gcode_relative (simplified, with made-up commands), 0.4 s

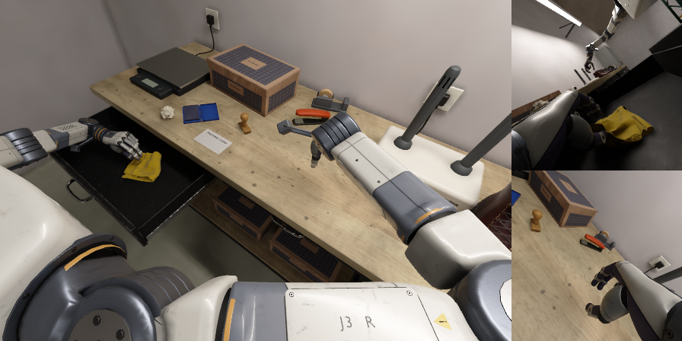R 566 -334 1032, 9 1 -100, 99 7 9, 34, tips 15 22 125, 24 71 125, 6 71 125, -10 40 66, -21 39 60. L 504 335 798, 3 -70 -72, -3 72 -70, 26, tips 15 -26 125, 24 -68 125, 6 -67 126, -10 -40 66, -22 -39 60. Base. Camera 82 -337 1510, 60 22 -77, 38 -92 3

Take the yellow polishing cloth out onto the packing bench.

T1 G91 G1 X0.0 Y0.0 Z0.0 A0.0 B0.0 C0.0 S33.4
T2 G91 G1 X0.2 Y2.6 Z-2.0 A0.0 B0.0 C0.7 S18.8
T2 M100 (thumb) 0.2 0.5 -0.5
T2 M100 (index) -0.2 -1.0 0.1
T2 M100 (middle) 0.2 -0.2 -0.2
T2 M100 (ring) 0.0 0.0 -1.2
T2 M100 (little) 0.9 0.0 0.0
